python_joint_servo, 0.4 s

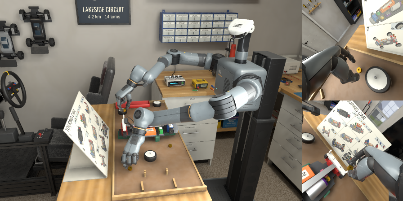R joints 89 39 -84 83 69 -54 50, 701 13 169, 0 -1 -100, 93 37 -1, 4, tips 16 32 123, 25 62 124, 6 45 63, -14 43 57. L joints 76 62 -93 87 56 -77 114, 674 345 54, 0 0 -100, -47 -88 0, 23, tips 17 -19 124, 26 -73 125, 6 -44 74, -13 -40 66. Torso joints 659. Base. Camera 670 1166 737, -10 -91 -41, -99 10 1
right.servo_j([1.558, 0.689, -1.461, 1.449, 1.209, -0.948, 0.867])
right.gripper.move(0.004)
right.move_thumb(0.016, 0.032, 0.123)
right.move_index(0.025, 0.062, 0.124)
right.move_middle(0.006, 0.045, 0.063)
right.move_ring(-0.014, 0.043, 0.057)
left.servo_j([1.320, 1.077, -1.619, 1.525, 0.986, -1.349, 1.995])
left.gripper.move(0.023)
left.move_thumb(0.017, -0.019, 0.124)
left.move_index(0.026, -0.073, 0.125)
left.move_middle(0.006, -0.044, 0.074)
left.move_ring(-0.013, -0.040, 0.066)
torso.move(0.659)
base.move(0.000, 0.000, 0.000)

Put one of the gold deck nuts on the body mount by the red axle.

right.servo_j([1.506, 0.602, -1.453, 1.339, 1.262, -0.851, 0.647])
right.gripper.move(0.000)
right.move_thumb(0.019, 0.041, 0.121)
right.move_index(0.024, 0.053, 0.121)
right.move_ring(-0.013, 0.043, 0.057)
left.servo_j([1.321, 1.078, -1.619, 1.529, 0.986, -1.350, 1.996])
left.gripper.move(0.017)
left.move_thumb(0.017, -0.022, 0.124)
left.move_index(0.026, -0.070, 0.125)
left.move_middle(0.006, -0.044, 0.076)
left.move_ring(-0.013, -0.040, 0.067)
